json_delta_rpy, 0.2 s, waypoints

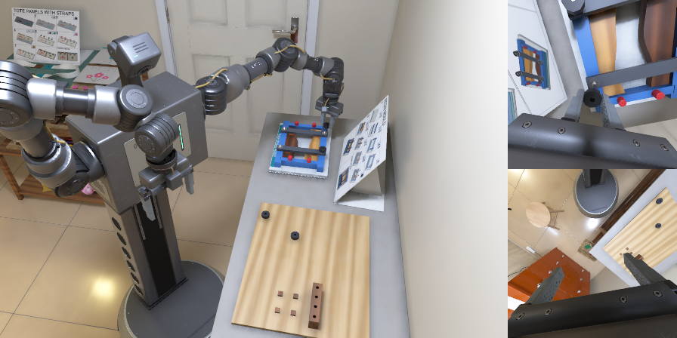R 364 -130 494, 0 0 -100, 0 100 0, 110. L 154 833 104, 0 0 -100, -99 -13 0, 31. Base. Camera 1041 -512 1282, -52 52 -67, 71 70 -1

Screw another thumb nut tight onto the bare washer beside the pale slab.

{"right": {"position": {"x": -0.4, "y": -0.3, "z": 0.1}}, "left": {"position": {"x": 1.3, "y": -9.3, "z": -4.9}, "rotation": {"roll": 0.0, "pitch": -0.1, "yaw": 0.0}, "grip": 0.16}}
